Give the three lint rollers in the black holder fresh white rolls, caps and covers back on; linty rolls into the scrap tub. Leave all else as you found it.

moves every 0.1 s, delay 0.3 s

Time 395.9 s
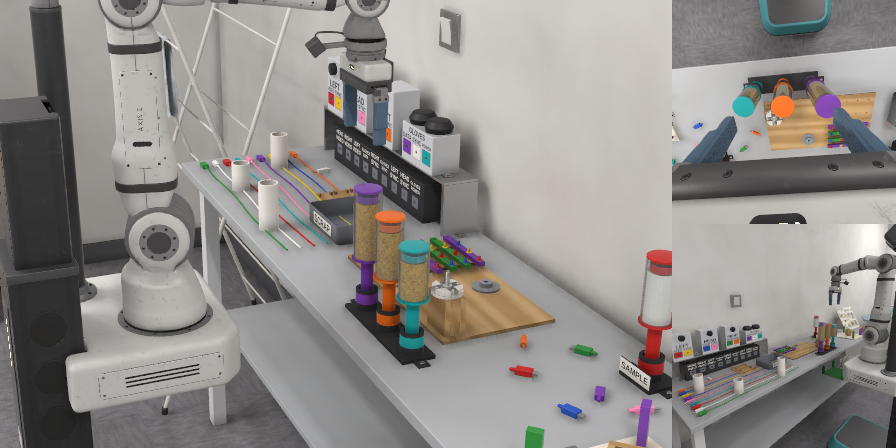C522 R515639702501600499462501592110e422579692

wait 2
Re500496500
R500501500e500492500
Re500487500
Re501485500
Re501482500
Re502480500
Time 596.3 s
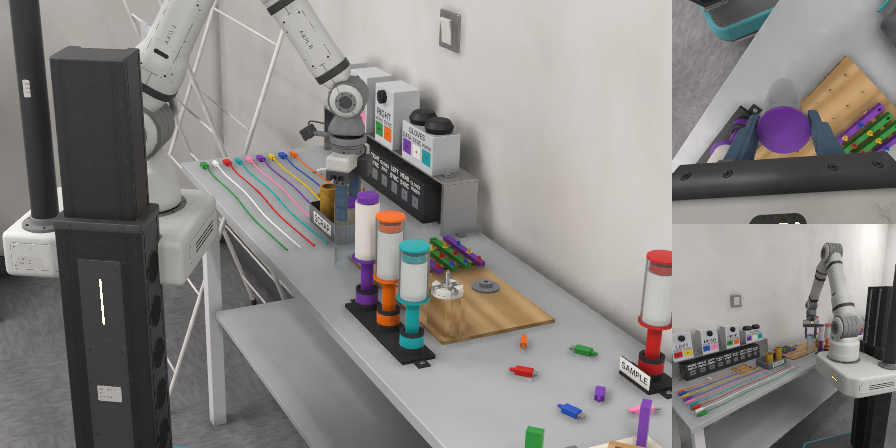C522 R509696757501600500537500593052e450566765

hold
R500494500
R500484500
R500469499
R501456498
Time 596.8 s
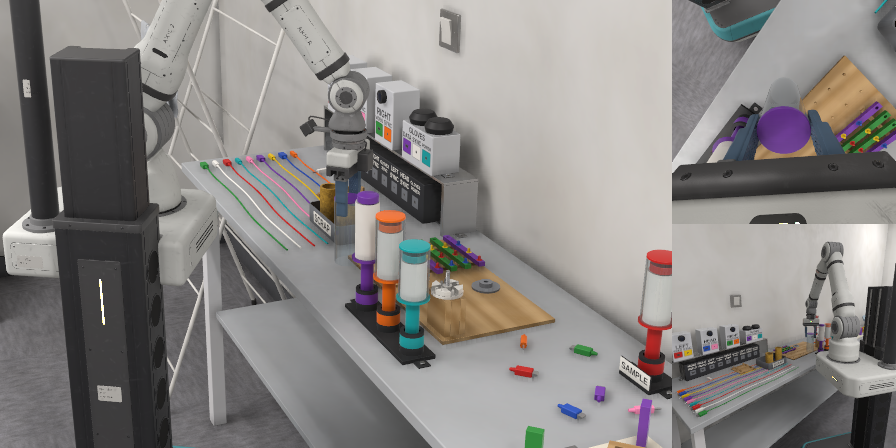C522 R509693757500600500537500593052e448565766

R502446496
R502442494
R503441491
R504442486
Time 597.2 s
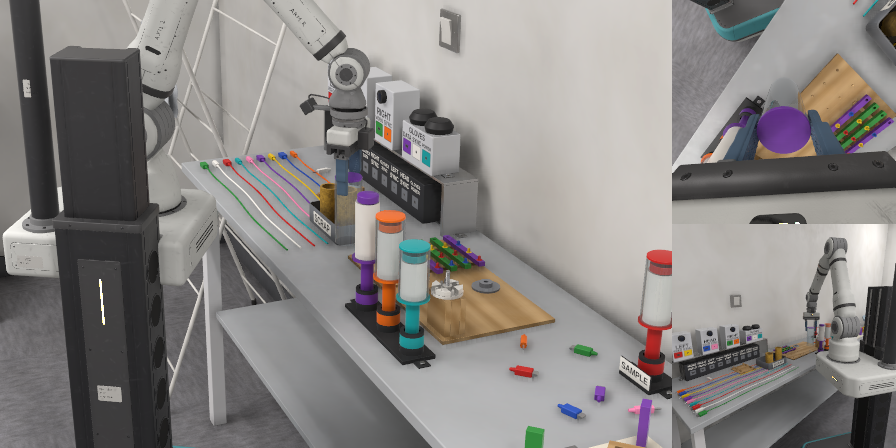C522 R509680757500600500537500593052e441562767

R507446478
R509452470
R512465459
R514477452
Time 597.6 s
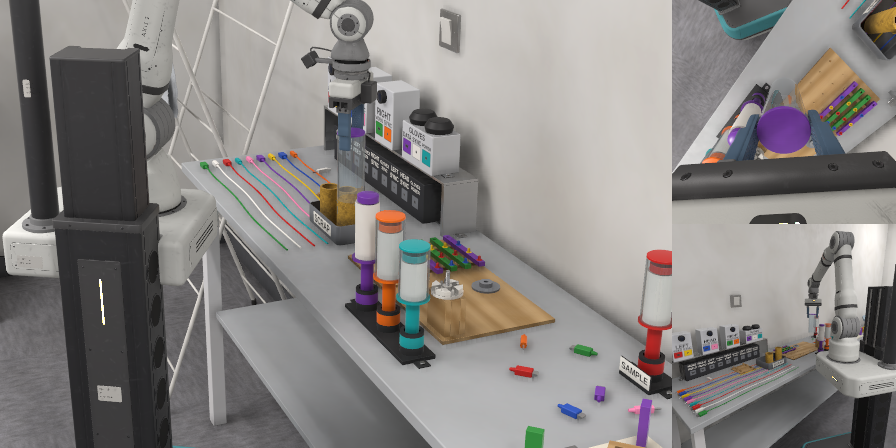C522 R511656752500600500537500593052e429558768

R514491453
R512499461
R507507477
R503512490
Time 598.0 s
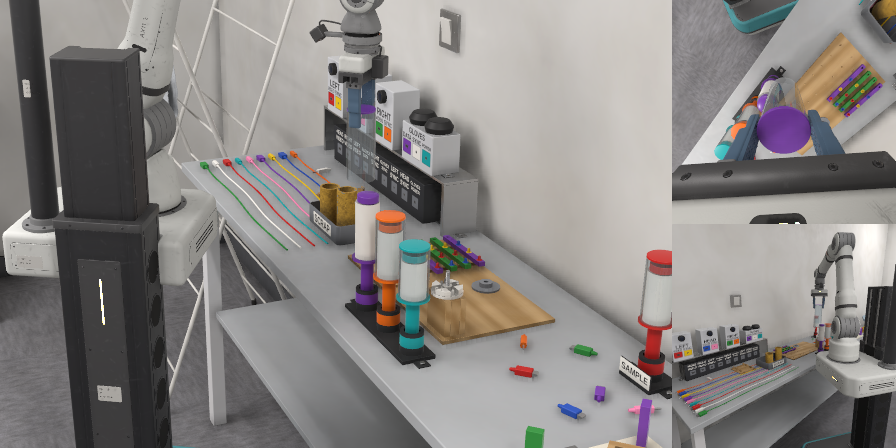C522 R516643736500600500538500593052e430559765

R500515498
R499515500
R500514500
R500511500
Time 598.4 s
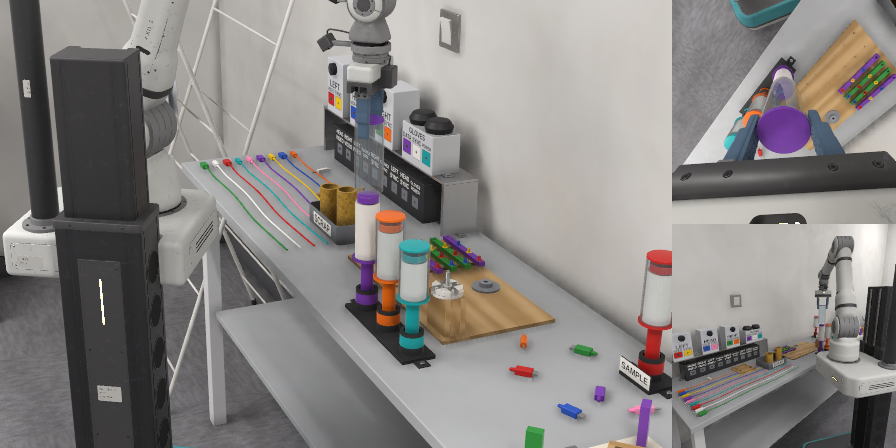C522 R518646728500600500537500593052e435561760

R500507501
hold
hold
hold
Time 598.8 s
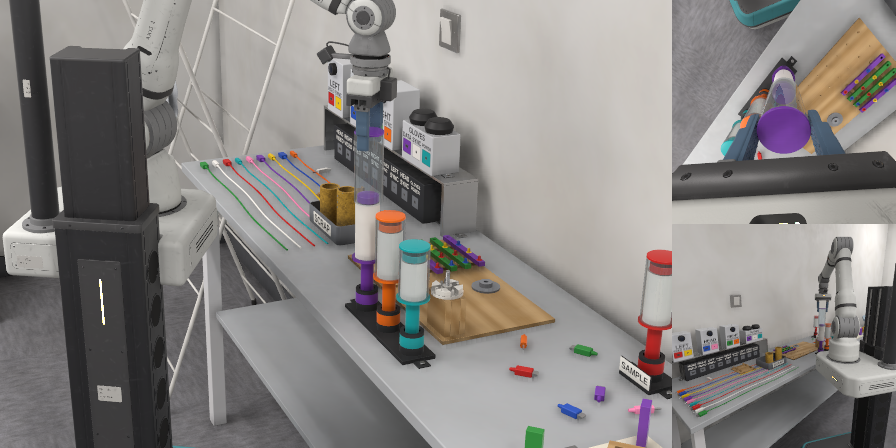C522 R518651728500600500537500593052e437561760

R500505500
R500512500
R500520500
R500525500
R500527500
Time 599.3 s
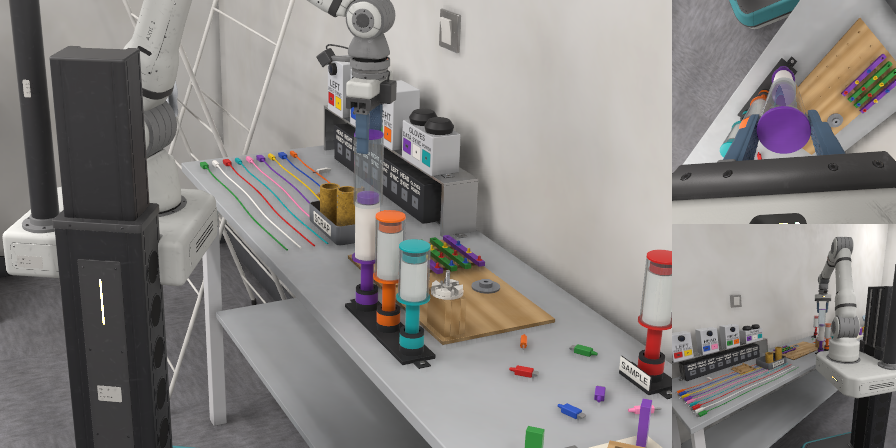C522 R518653728500600500537500593052e437561760

R500527500
R499527500
R499527500
R500525500
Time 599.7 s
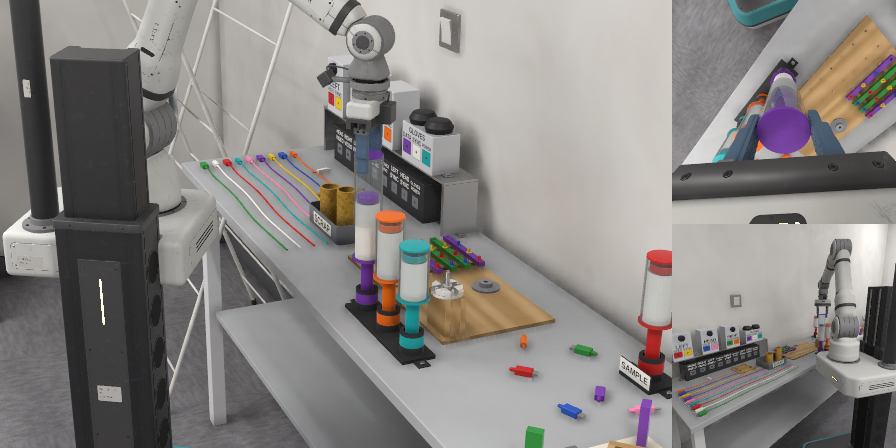C522 R518663728500600500537500593052e440563758

R500522500
R500516500
R499511500500500500514
R500505500
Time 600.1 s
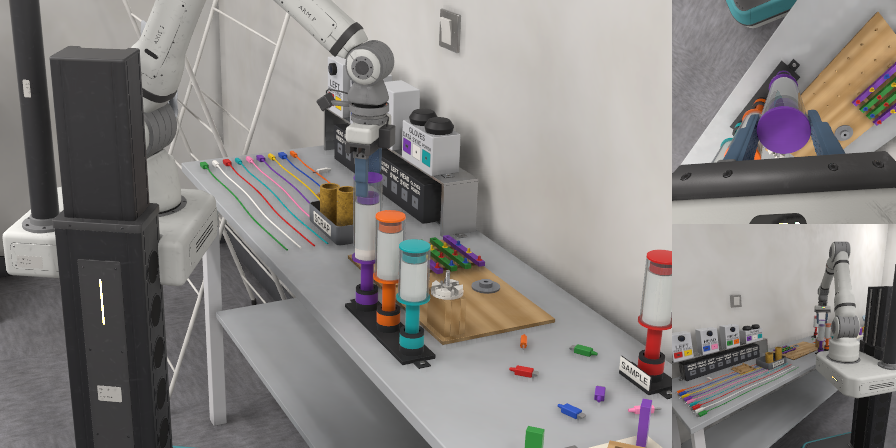C522 R518674728500600500537500593052e445565756

hold
hold
hold
R500500500
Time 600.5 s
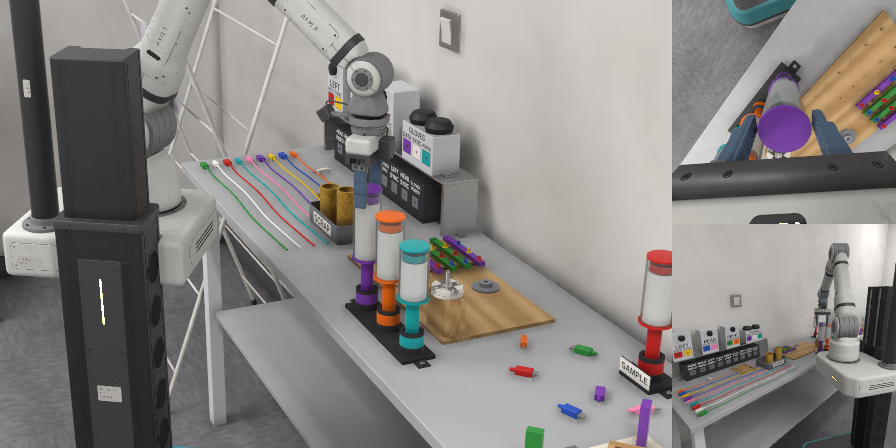C522 R518678728500600500537500593066e447566755

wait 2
R500495500
R500487500500500500524
R500475501
R497465502
R488459505
R478457509
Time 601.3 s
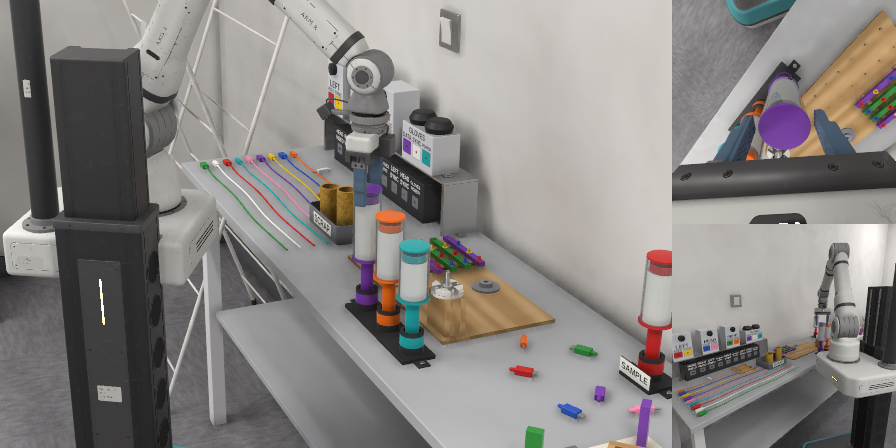C522 R518676728500600500537500593066e446565756

R468460513
R464465515
R464470515
R469475513
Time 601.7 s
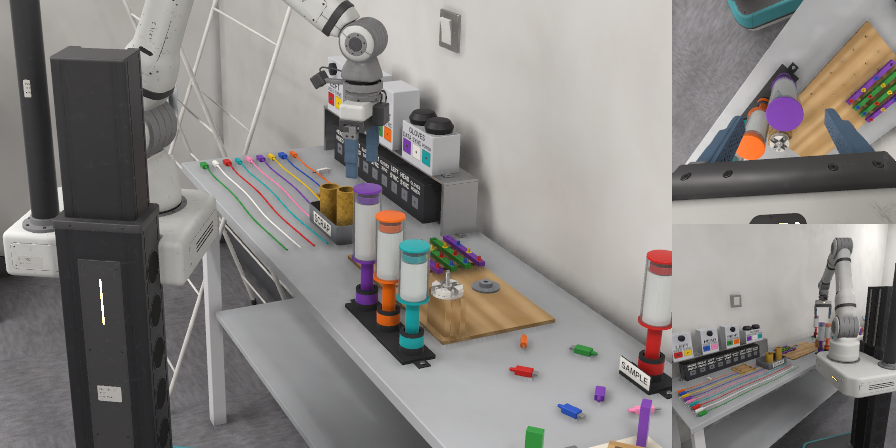C522 R514660729500600500537500593090e436561760

R478482509
R486489506
R493495503
hold
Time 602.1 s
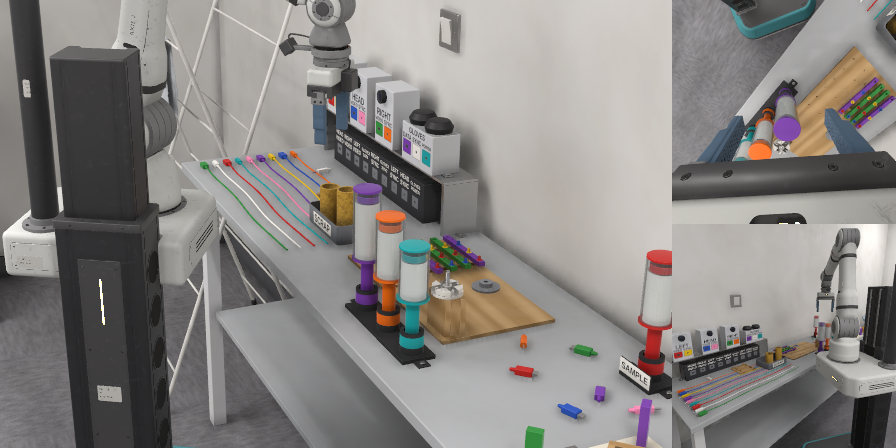C522 R500648735500600499537500593090e419557767

hold
hold
hold
hold
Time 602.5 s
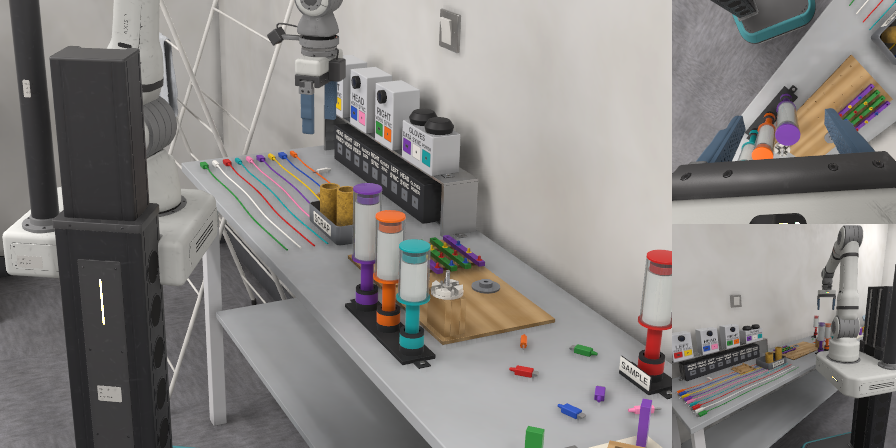C522 R496645736500600500538500593090e414556769

hold
hold
hold
hold
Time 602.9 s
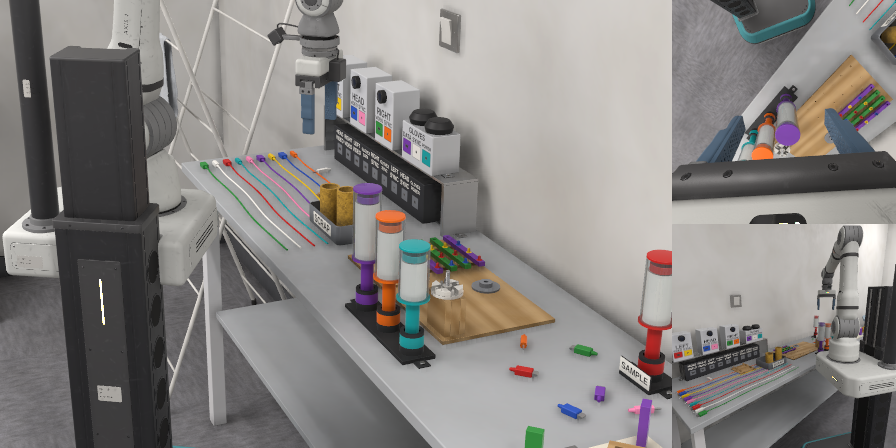C522 R496645736500600500537500593090e414556769

hold
hold
hold
hold
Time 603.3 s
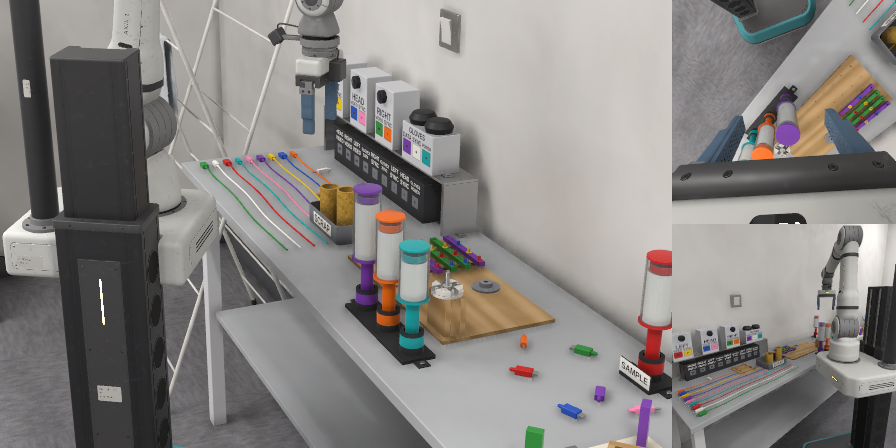C522 R496645736500600500537500593090e414556769

done
